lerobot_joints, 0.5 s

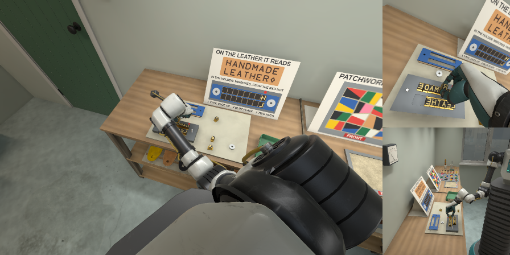R joints 13 3 89 -23 -82 72, 490 -316 87, 14 17 -98, 35 -93 -11, 4, tips 15 34 124, 16 61 125, 7 45 63, -10 43 56, -22 42 51. Torso joints 447. Base. Head -38 55. Camera 48 -49 739, 45 -36 -82, -62 -78 0
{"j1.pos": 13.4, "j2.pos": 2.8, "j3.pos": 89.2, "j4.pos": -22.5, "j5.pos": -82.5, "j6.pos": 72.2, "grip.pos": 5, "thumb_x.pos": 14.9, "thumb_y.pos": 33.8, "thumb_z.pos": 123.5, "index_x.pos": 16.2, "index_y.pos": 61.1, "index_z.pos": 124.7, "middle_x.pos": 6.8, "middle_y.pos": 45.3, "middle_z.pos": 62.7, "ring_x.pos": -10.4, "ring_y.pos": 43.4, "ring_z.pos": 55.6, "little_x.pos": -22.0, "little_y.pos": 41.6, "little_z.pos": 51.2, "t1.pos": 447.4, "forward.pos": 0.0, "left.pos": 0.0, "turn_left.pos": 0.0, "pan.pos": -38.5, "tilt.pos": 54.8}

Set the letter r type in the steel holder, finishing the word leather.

{"j1.pos": 14.9, "j2.pos": -2.6, "j3.pos": 86.3, "j4.pos": -21.6, "j5.pos": -77.0, "j6.pos": 60.7, "grip.pos": 0, "thumb_x.pos": 16.9, "thumb_y.pos": 51.0, "thumb_z.pos": 117.3, "index_x.pos": 18.5, "index_y.pos": 44.7, "index_z.pos": 118.9, "middle_x.pos": 6.7, "middle_y.pos": 44.6, "middle_z.pos": 62.7, "ring_x.pos": -10.6, "ring_y.pos": 43.7, "ring_z.pos": 55.4, "little_x.pos": -21.4, "little_y.pos": 41.1, "little_z.pos": 51.5, "t1.pos": 447.4, "forward.pos": 0.1, "left.pos": 0.1, "turn_left.pos": 0.0, "pan.pos": -38.5, "tilt.pos": 54.8}
